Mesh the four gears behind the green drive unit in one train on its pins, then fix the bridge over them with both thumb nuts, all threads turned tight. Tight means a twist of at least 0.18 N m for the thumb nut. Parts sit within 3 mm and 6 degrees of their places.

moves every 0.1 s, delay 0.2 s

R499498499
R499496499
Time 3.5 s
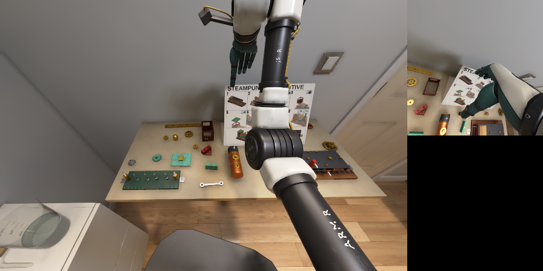C544 R531550380499600500529500596096t515488623i521606624m504606625r487607622l472604602e540562306 E516542

R499490498e500491499
R498482498e500482497
R498473498e500473496
R498470498e501469496
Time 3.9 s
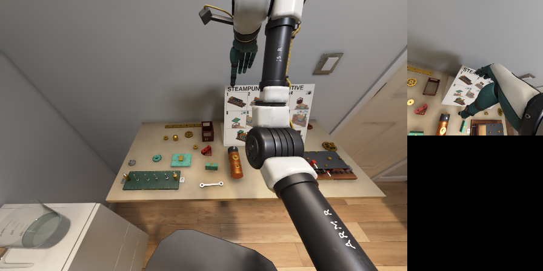C544 R531549380499600500529500596096t515488623i521606624m504606625r487607622l472604602e540561306 E516542

R498468499e501467497
R499472499e500471497
R499475500501500499500e500474497
R499478500e499477497
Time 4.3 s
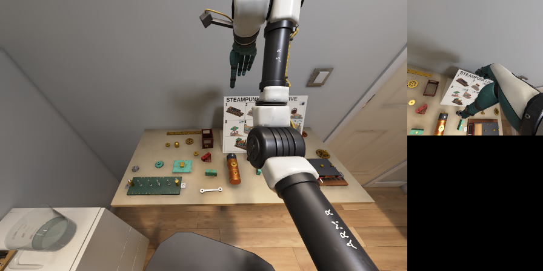C543 R531548383500600500529500596096t515488623i521606624m504606625r487607622l472604602e541559308 E516542

R498477499e499475498
R498476499e500474498
R498476499500501500500e500475498
R499480499e500478499
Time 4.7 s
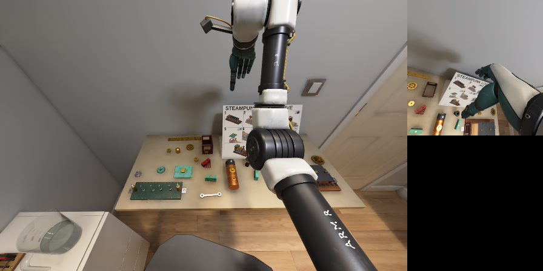C542 R532549385500600501529499596096t515488623i521606624m504606625r487607622l472604602e542559309 E516542

R499485499e499484498
hold
hold
hold
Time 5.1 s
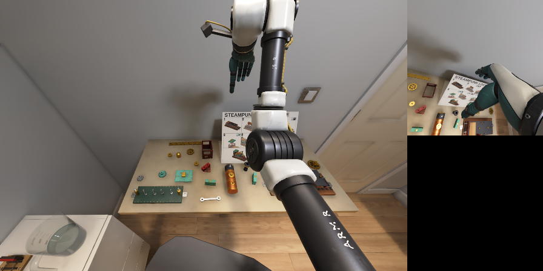C541 R532551386500600501530499595096t515488623i521606624m504606625r487607622l472604602e541561309 E516542

hold
hold
hold
Rm500499500
